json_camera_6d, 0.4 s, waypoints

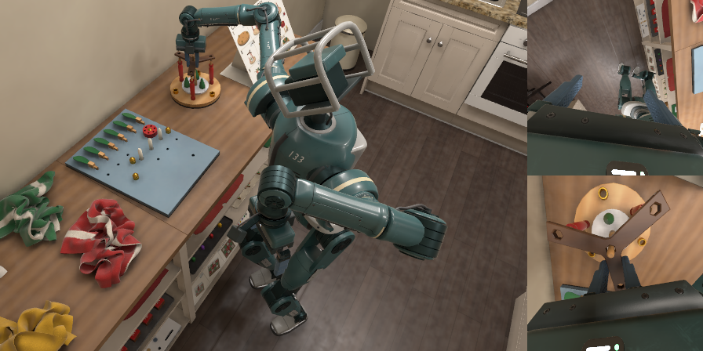R -288 -454 1695, -7 62 78, 100 7 4, 25. L 6 150 886, -8 62 78, -43 -73 54, 110. Base. Camera 1232, 8 -62 -78
{"right": {"position": [-0.288, -0.454, 1.695], "rotation": [0.031, -0.780, 0.625, 0.997, 0.069, 0.036], "gripper": 0.025}, "left": {"position": [0.006, 0.150, 0.886], "rotation": [-0.901, 0.290, -0.322, -0.427, -0.727, 0.538], "gripper": 0.110}, "base": [0.000, 0.000, 0.000]}

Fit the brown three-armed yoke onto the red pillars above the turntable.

{"right": {"position": [-0.288, -0.448, 1.703], "rotation": [0.031, -0.780, 0.625, 0.997, 0.069, 0.036], "gripper": 0.000}, "left": {"position": [0.006, 0.150, 0.886], "rotation": [-0.901, 0.290, -0.322, -0.427, -0.727, 0.538], "gripper": 0.110}, "base": [0.000, 0.000, 0.000]}
